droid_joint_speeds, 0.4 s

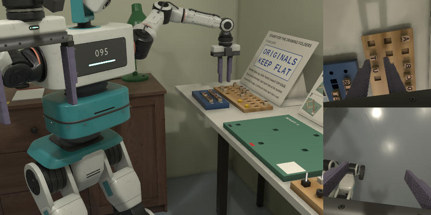R joints 153 52 -131 91 -55 102 -150, 417 -345 287, 0 0 -100, 0 -100 0, 128. L joints 58 125 -81 80 112 -77 -80, 103 730 66, 0 -1 -100, 56 83 0, 30. Torso joints 304. Base. Camera 1031 -629 500, -67 67 -33, 71 70 -3

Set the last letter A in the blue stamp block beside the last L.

[0.00, 0.00, 0.00, 0.00, 0.00, 0.00, 0.00, 0.00, -0.03, -0.57, 0.10, -1.17, 0.00, -0.24, -0.55, 0.77, 0.000, 0.000, 0.000, 0.000]
